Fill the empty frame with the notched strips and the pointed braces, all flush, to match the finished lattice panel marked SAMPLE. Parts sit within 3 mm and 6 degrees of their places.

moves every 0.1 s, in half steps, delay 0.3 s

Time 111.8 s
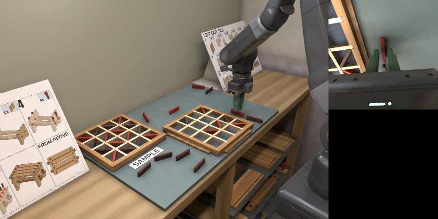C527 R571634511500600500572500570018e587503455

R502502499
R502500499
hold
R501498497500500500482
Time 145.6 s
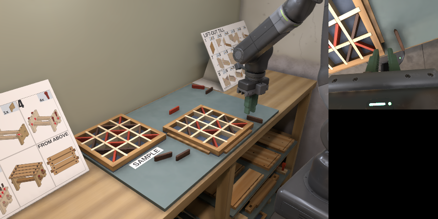C527 R578625492500600500583500556018e595494437

R512516509502464499500
R505510501502478499500
R502502499
hold
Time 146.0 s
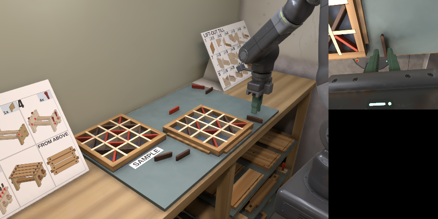C527 R585629498500600500564501577018e596496443

hold
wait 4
R499516498
R497532499500502500500
R497536499
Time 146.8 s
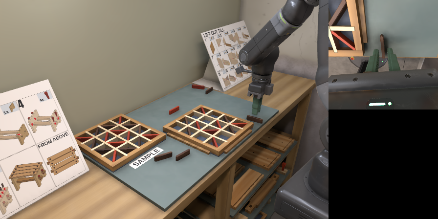C527 R585630498500600500559500581018e596496445

R499530498
R501518497
R501508497
R501502497
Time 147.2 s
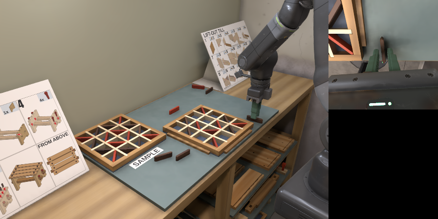C527 R585635498500600500559500580018e593499449

hold
R500500500500500500482
hold
hold
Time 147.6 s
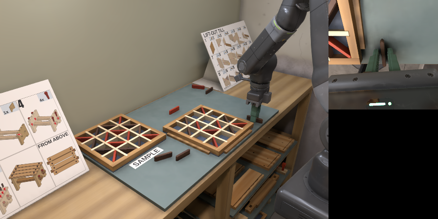C527 R585638498500600500559500580018e592500451

R501498497
hold
hold
hold
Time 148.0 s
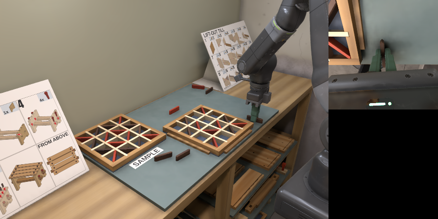C527 R585638498500600500559500580007e592500451

hold
R501468497
R496440498500498500500
R472438500501486502500
R443454506500472500500
R413472510500464500500
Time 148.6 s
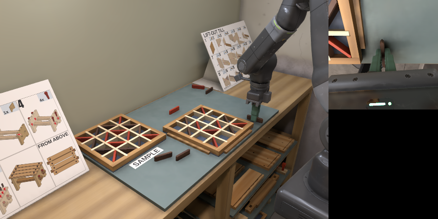C527 R585636498500600500559500580007e593499449

R398488512500462500500
R393500512500462500500
R399506511500462500500
R415514509501460502500
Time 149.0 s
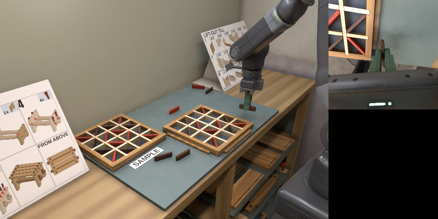C527 R573625499500600500544500590007e592496442

R434520507501460502500
R458522504499464503500
R479520501498468501500
R495512499500480500500
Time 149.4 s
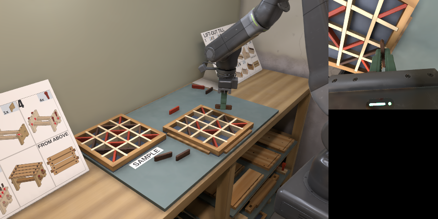C527 R552627502501600500517500599007e581501445

hold
hold
hold
hold
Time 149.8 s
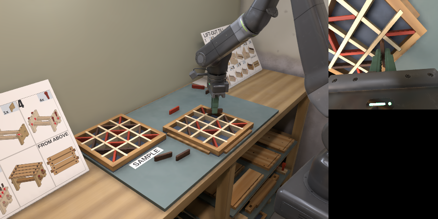C527 R546631503500600500494500600007e576504448

R502500499
hold
R504500500
hold
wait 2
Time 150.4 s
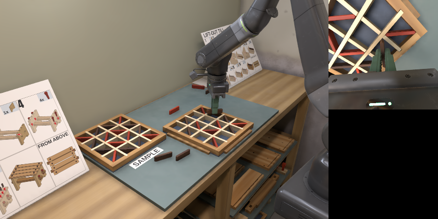C527 R546631503500600500494500600007e576504448

R499504498
R499510498
R500514500
R502518499
R503522498
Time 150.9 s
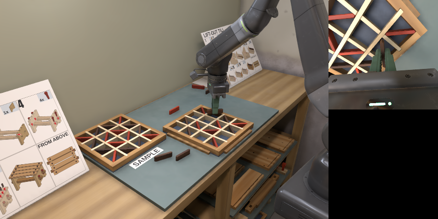C527 R546632503500600500494500600007e576504448

R501524497
R501514497
hold
hold
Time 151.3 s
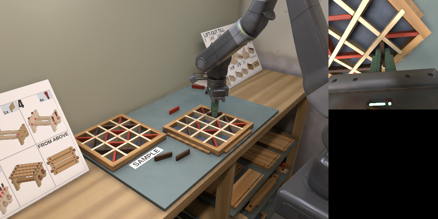C527 R546636503500600500494500600007e574506450

R502498499
hold
hold
hold
R501498497500500500511
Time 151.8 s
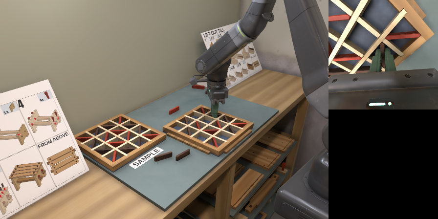C527 R546637503500600500494500600007e573507451

hold
hold
hold
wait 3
R502480499
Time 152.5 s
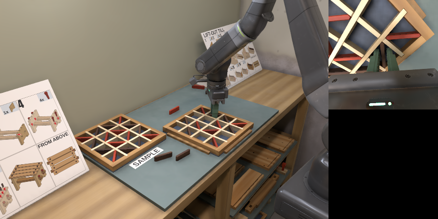C527 R546637503500600500494500600018e573507451

R502454499
R503444517501496502500
R506452541501488502500
R506468569500480500500
R507484589500472500500
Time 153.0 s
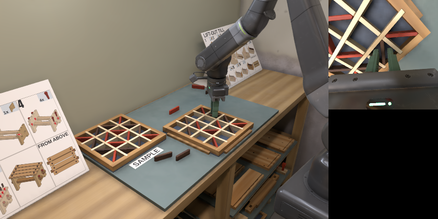C527 R546633503500600500494500600018e576505449

R507494598500468500500
R510498599500468500500
R510498599502468499500
R508498600502468499500
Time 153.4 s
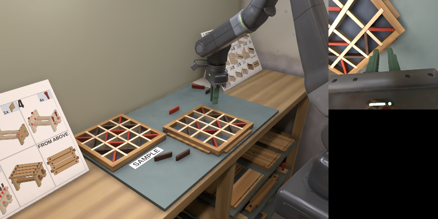C527 R547625516500600500480500598018e578506453

R507498598501468502500
R507500598501468502500
R508500595502468499500
R507502589502468499500
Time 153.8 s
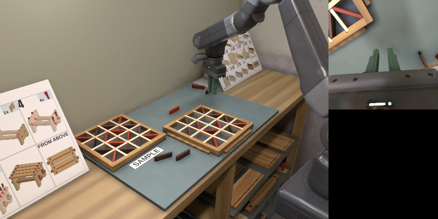C527 R549625538500600500457500590018e577515467

R507508575501468502500
R505514560501468502500
R503516540502472499500
R502518522502480499500
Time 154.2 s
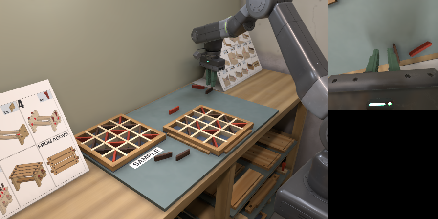C527 R550625559500600500437500577018e576527479

R500512507501488502500
hold
R501498497
hold
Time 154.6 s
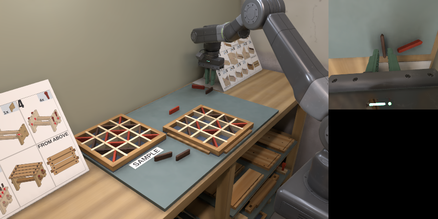C527 R551629569500600500422500563018e575536486

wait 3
R498496497
hold
R498496497
hold
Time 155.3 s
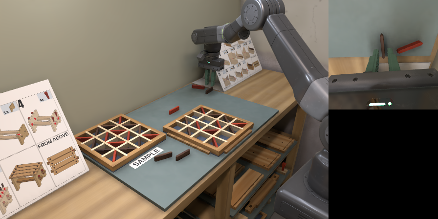C527 R551630569499600500421500561018e575536487

hold
R500514496
R499530491
R499536494
R500530496
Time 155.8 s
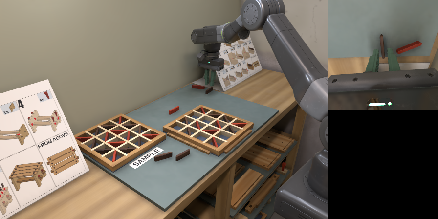C527 R551630569499600500421500562018e575536487

R501518497
R501508497
hold
hold
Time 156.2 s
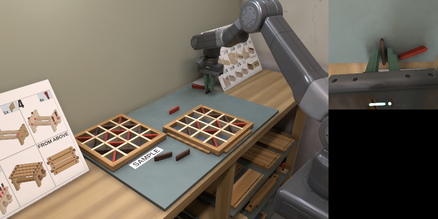C527 R550637568500600500421500561018e574538488

R499498498500500500482
hold
hold
hold
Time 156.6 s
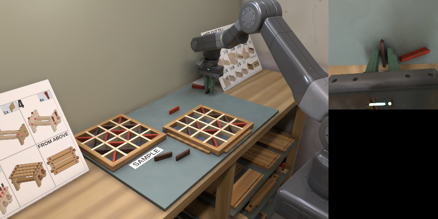C527 R550638568499600500421500561018e574539488

hold
hold
hold
hold
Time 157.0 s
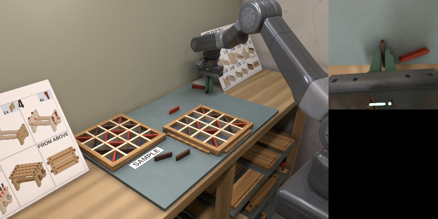C527 R550638569499600500421500561007e574539488

R501466497
R500438493502502499500
R493434472502508499500
R482454446500514500500
R472472421500522500500
R466486404498528501500
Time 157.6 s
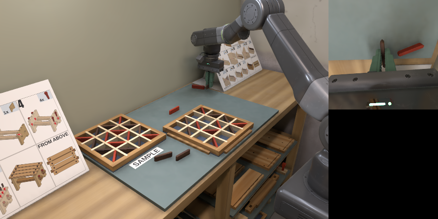C527 R550630568500600501422499563007e575535486

R464494396497532499500
R464496396499532498500
R465498398500532500500
R465498398498532501500
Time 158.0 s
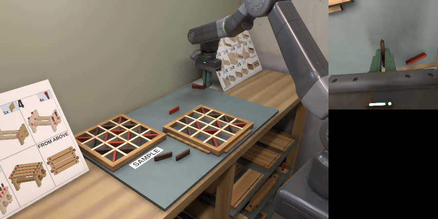C527 R544625550499600500434499575007e574524475

R465498398498532501500
R466500399500532500500
R467502401500532500500
R468506407498532501500
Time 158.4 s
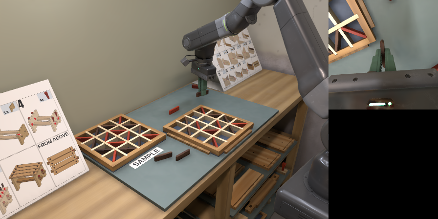C527 R536625528500600500454500589007e572514462

R474514422498532501500
R481520441500532500500
R487522463500526500500
R493520481498518501500
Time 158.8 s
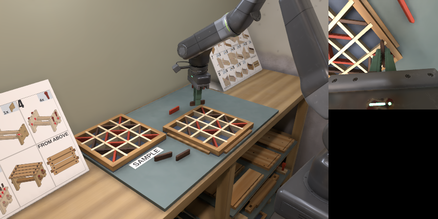C527 R529626508499600500477500597007e570508450

R500512493498510501500
hold
R502498499
hold
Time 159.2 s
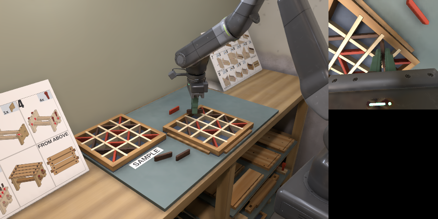C527 R526630501499600500493500600007e567508447

hold
hold
R503500501
hold
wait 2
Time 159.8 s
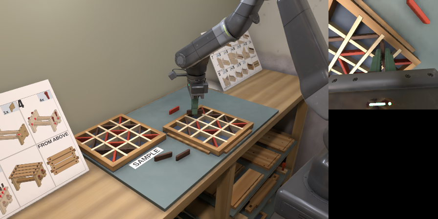C527 R526631501499600500494500600007e567508447

R502504499
R503510501
R503514501
R502518499
R502524499
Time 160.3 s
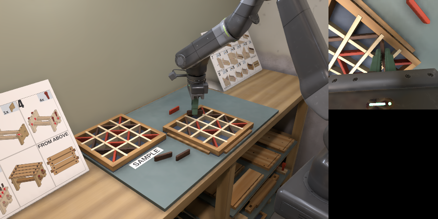C527 R527632501499600500494500600007e567509448

R502524499
R502514499
hold
hold
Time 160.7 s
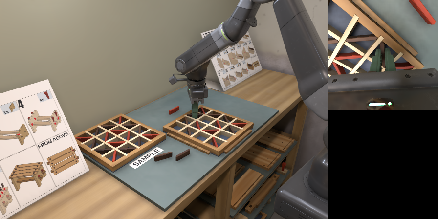C527 R527636502500600500494500600007e565511449

R502498499
hold
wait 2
R502498499500500500511
hold
